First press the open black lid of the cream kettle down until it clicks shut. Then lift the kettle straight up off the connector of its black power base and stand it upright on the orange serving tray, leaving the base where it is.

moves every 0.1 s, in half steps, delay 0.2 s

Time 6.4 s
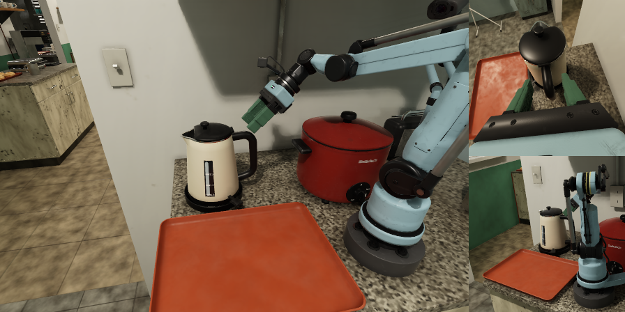C530 R510565405431571487482500598058

R478580496503500490500
R478572496503502490500
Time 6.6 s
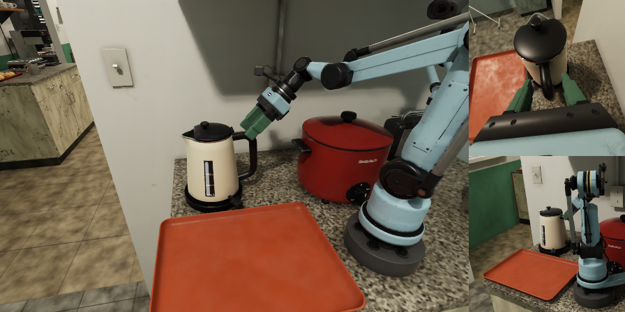C530 R508572404433573488482500598058

R480558497502502492500
R484542498
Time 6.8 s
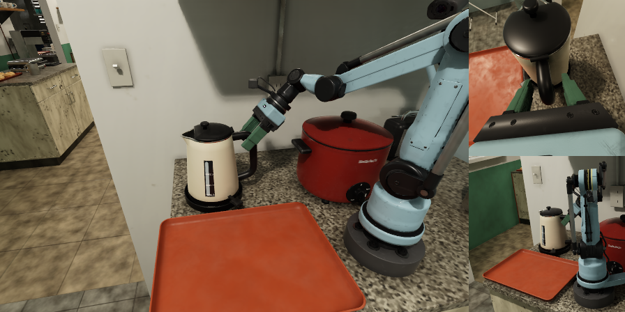C530 R506578404434575488482500598058

R488526499
R494512498501500498500
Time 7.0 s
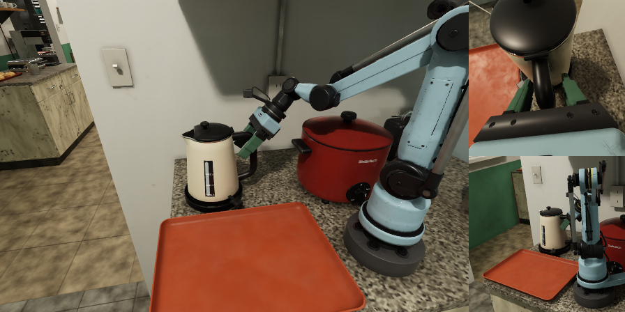C530 R504585404436576489483500599058

R498504499
hold
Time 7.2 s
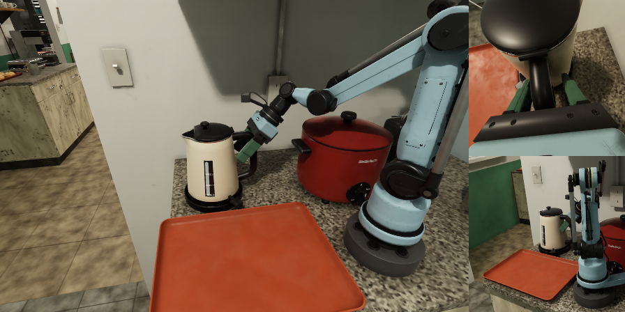C530 R503588404437577490483500599058

hold
R500500500500500500460
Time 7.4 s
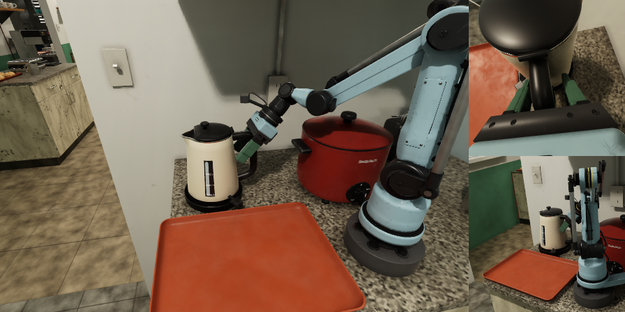C530 R503588404438577490483500599058

R500500500500500500460
R500500500500500500460
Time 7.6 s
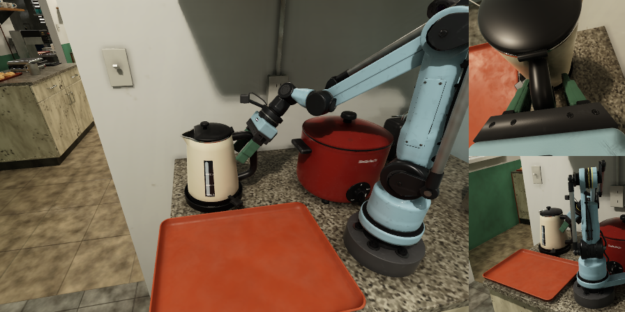C530 R503588404438577490483500599058

hold
R500500500500500500460
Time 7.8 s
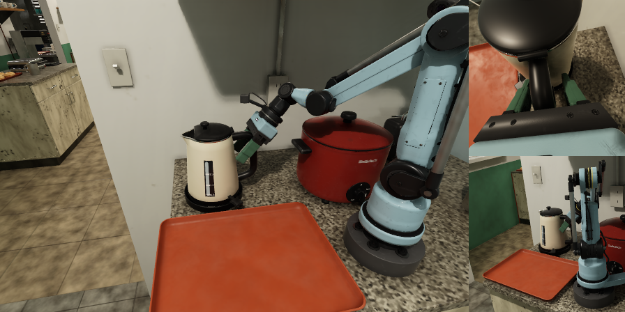C530 R503588404438577490483500599058

R500500500500500500463
hold
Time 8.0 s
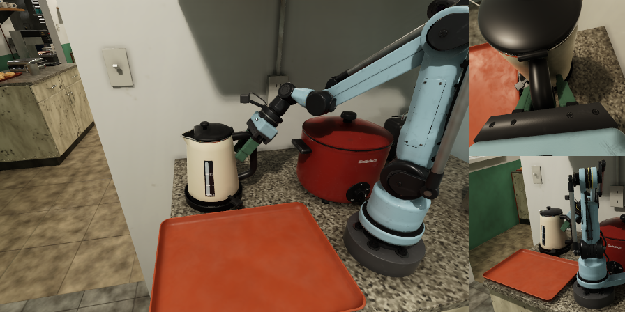C530 R503588404438577490483500599030

hold
R498498499499500502500
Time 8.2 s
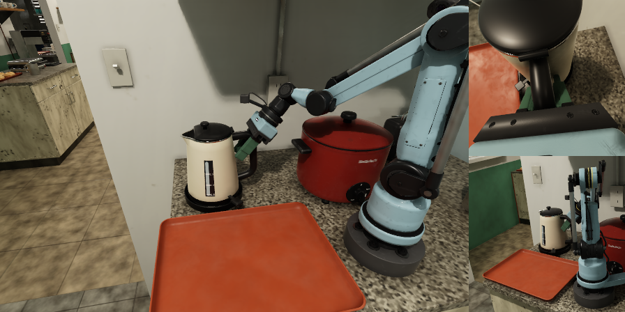C530 R503588404438577490483500599028

R496494499498500506500
R496488499
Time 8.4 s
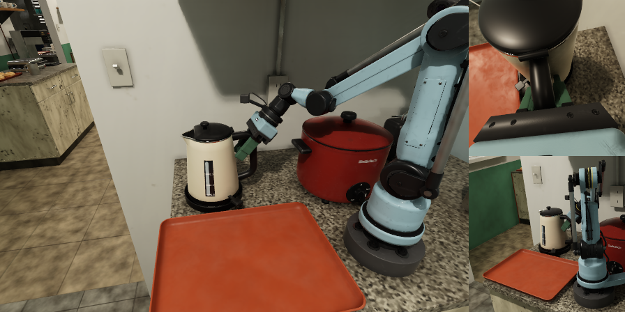C530 R503588404438577490483500599028

R498482499499500504500
R500474500
